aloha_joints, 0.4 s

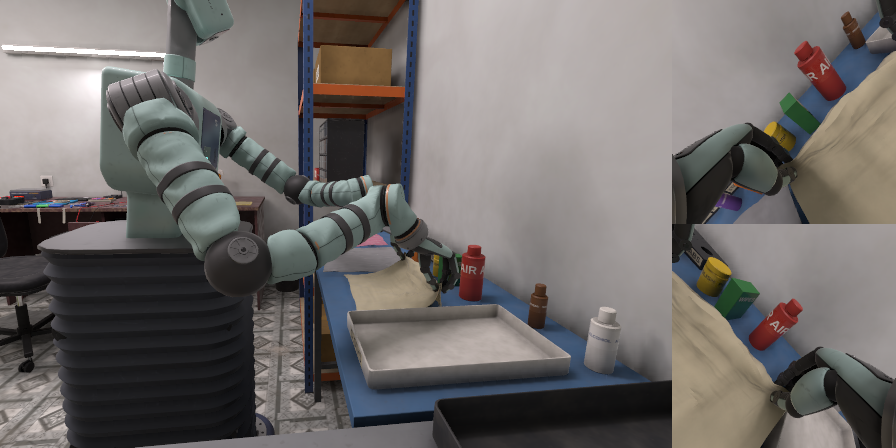R joints 32 35 -21 99 43 -83 57, 572 -242 56, 10 0 -99, 99 0 10, 0, tips 14 37 103, 18 48 105, 3 49 104. L joints 59 11 -53 77 37 -93 92, 574 -32 57, 11 0 -99, -99 1 -11, 0, tips 13 -37 102, 17 -49 104, 3 -48 103. Torso joints 244. Base. Camera 278 -865 308, 14 97 -19, 99 -14 1
[1.029, 0.200, -0.918, 1.351, 0.642, -1.618, 1.611, 0.00, 0.013, -0.037, 0.102, 0.017, -0.049, 0.104, 0.003, -0.048, 0.103, 0.554, 0.608, -0.359, 1.721, 0.758, -1.452, 0.995, 0.00, 0.014, 0.037, 0.103, 0.018, 0.048, 0.105, 0.003, 0.049, 0.104, 0.244, 0.000, 0.000, 0.000]

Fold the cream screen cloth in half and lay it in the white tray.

[0.995, 0.214, -0.975, 1.383, 0.487, -1.556, 1.670, 0.00, 0.014, -0.042, 0.100, 0.017, -0.043, 0.102, 0.003, -0.047, 0.103, 0.492, 0.604, -0.371, 1.753, 0.595, -1.300, 0.989, 0.00, 0.014, 0.045, 0.100, 0.017, 0.040, 0.102, 0.003, 0.048, 0.104, 0.244, 0.000, 0.000, 0.000]
